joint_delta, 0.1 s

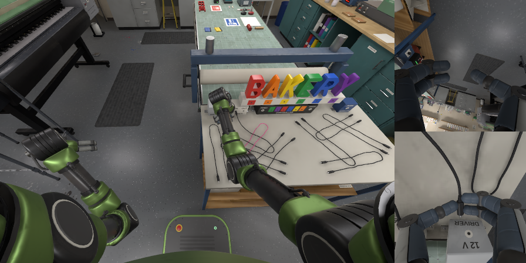R joints -12 33 72 -36 -97 -100, 678 -151 33, 4 8 -100, -28 96 7, 6, tips 0 -12 128, 12 10 130, -12 11 131. L joints 42 7 134 -12 -104 -120, 425 483 165, 48 -11 -87, -11 98 -19, 31, tips 0 25 130, 12 -24 131, -12 -24 131. Torso joints 575. Base. Head 0 55. Camera 105 1 750, 57 0 -82, 0 -100 0

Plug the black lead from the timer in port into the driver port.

R487547425533440618494t500502499i500498499m500497498 L500500500500500500501t500500500i500500500m500500500 B500500500
